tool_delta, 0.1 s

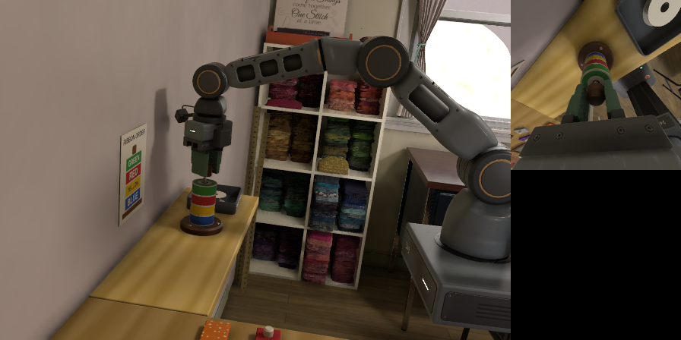R -77 318 1088, 0 100 0, 60 0 80, 27. Camera 457, 3 28 96, 100 -9 0

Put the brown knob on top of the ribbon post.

R500500503500500500496
